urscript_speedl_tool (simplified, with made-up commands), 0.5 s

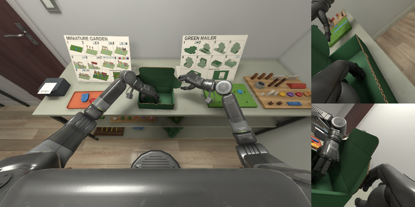R 150 466 435, -49 80 36, -65 -60 46, 19, tips 15 29 124, 23 63 125, 6 64 125, -10 40 66, -21 39 60. L -39 564 389, 0 100 1, -100 0 0, 64, tips 15 -7 124, 24 -86 126, 7 -85 125, -10 -41 66, -21 -39 60. Base. Head 0 55. Camera 1381, 0 84 55, 100 0 0

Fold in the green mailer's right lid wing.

right: speedl(in_tool([0.078, 0.062, 0.053, -0.41, -0.33, 0.34]), a=5)
right: rq_move(199)
right: set_thumb([0.000, 0.000, 0.000])
right: set_index([0.001, 0.003, 0.002])
right: set_middle([0.000, 0.000, 0.000])
right: set_ring([0.000, 0.000, 0.000])
right: set_little([0.000, 0.000, 0.000])
left: speedl(in_tool([0.002, 0.000, -0.001, 0.00, 0.00, 0.00]), a=5)
left: rq_move(85)
left: set_thumb([0.000, -0.002, 0.000])
left: set_index([0.000, 0.003, 0.000])
left: set_middle([0.000, 0.000, 0.000])
left: set_ring([0.000, 0.000, 0.000])
left: set_little([0.000, 0.000, 0.000])
set_base([0.000, 0.000, 0.000])
set_head([0.00, 0.00])
